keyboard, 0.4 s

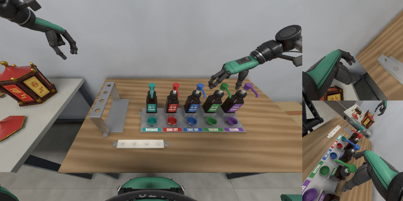R 340 299 366, -1 100 0, -100 -1 9, 96, tips 15 -12 123, 24 106 124, 7 106 126, -10 40 66, -21 39 60. L -367 186 457, 1 100 0, -21 0 -98, 39, tips 15 -20 125, 24 -74 125, 6 -74 125, -10 -40 66, -21 -39 60. Base. Head 0 41. Camera 519, 0 73 68, 100 0 0

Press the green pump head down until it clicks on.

R> d1 r33 s1
